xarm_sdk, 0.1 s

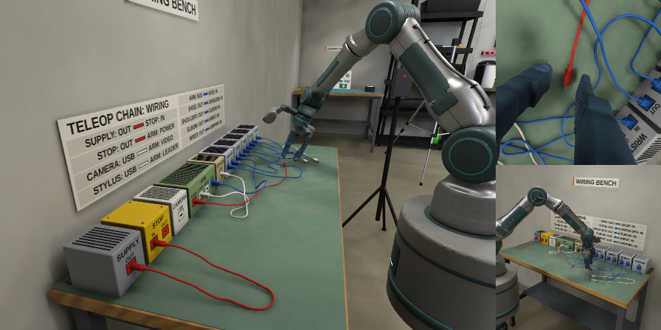R 614 -262 873, 34 17 -93, 83 42 38, 35. Base. Camera 186 812 1239, 46 -82 -34, -87 -49 0
arm.set_servo_cartesian([614.0, -261.7, 873.4, 157.8, -0.2, 116.8])
arm.set_gripper_position(331)
base.move(0.0, 0.0, 0.0)

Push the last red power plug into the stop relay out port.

arm.set_servo_cartesian([615.3, -260.6, 868.2, 157.8, -0.2, 117.3])
